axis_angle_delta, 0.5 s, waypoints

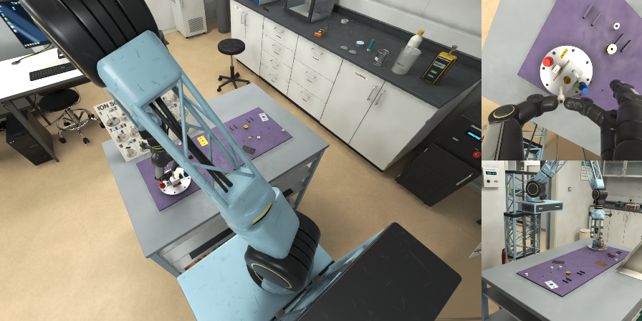R 609 86 128, 0 0 -100, 51 -86 0, 8, tips 0 -18 158, 30 96 176, 0 13 159, -30 107 171. Base. Camera 0 160 914, 49 -36 -80, -59 -81 0

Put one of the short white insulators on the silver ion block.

position: 0.0 0.0 -4.5; gripper: 0.0; thumb: 0.0 0.4 -0.2; index: 0.0 0.0 0.0; middle: 0.0 -0.7 -0.3; ring: 0.0 0.1 -0.1
base: 0.0 0.0 0.0
